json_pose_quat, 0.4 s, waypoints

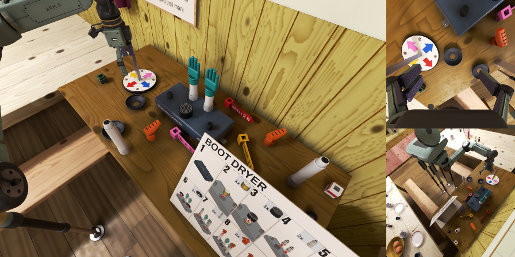R 745 131 210, -1 -4 -100, -74 -68 3, 116. Base. Camera 406 -425 647, 47 32 -82, 59 -81 2
{"arm": {"position": [0.745, 0.131, 0.210], "rotation": [0.018, 0.916, -0.402, 0.005], "gripper": 0.116}, "base": [0.000, 0.000, 0.000]}

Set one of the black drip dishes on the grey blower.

{"arm": {"position": [0.730, 0.138, 0.116], "rotation": [0.006, 0.994, -0.113, -0.003]}}
